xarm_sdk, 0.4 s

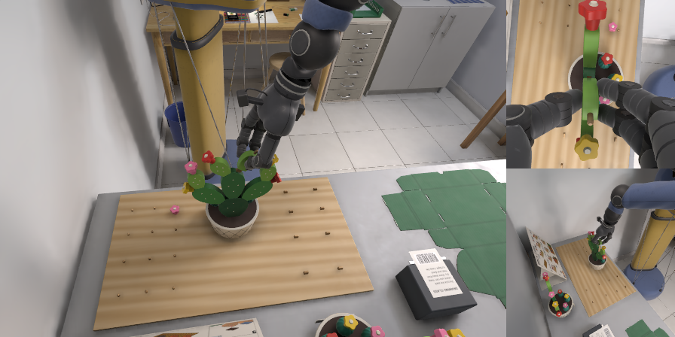R 305 -715 300, -32 -13 -94, -43 90 3, 10, tips 0 -18 176, 15 15 178, -15 15 178. Base. Camera 411 -1126 740, -15 65 -75, 96 28 4
arm.set_servo_cartesian([304.5, -715.0, 299.8, 178.4, -20.1, -153.9])
arm.set_gripper_position(55)
arm.move_thumb(0.0, -17.5, 175.9)
arm.move_index(15.2, 14.6, 177.8)
arm.move_middle(-15.2, 15.2, 177.6)
base.move(0.0, 0.0, 0.0)

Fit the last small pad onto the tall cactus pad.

arm.set_servo_cartesian([302.0, -717.0, 295.2, 178.3, -19.8, -154.2])
arm.set_gripper_position(0)
arm.move_thumb(0.0, 3.0, 167.1)
arm.move_index(15.2, -1.5, 171.0)
arm.move_middle(-15.2, -0.8, 170.7)
base.move(0.0, 0.1, 0.0)
